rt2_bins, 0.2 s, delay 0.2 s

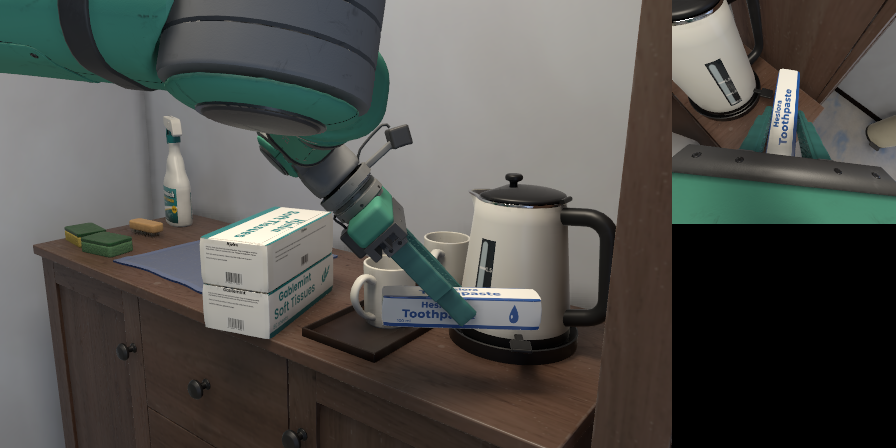R 354 574 916, 56 41 -72, 59 -81 0, 42. Camera 686 -42 1187, -63 74 -25, 76 65 0

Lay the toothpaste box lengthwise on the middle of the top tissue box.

0 128 128 128 128 128 128 178
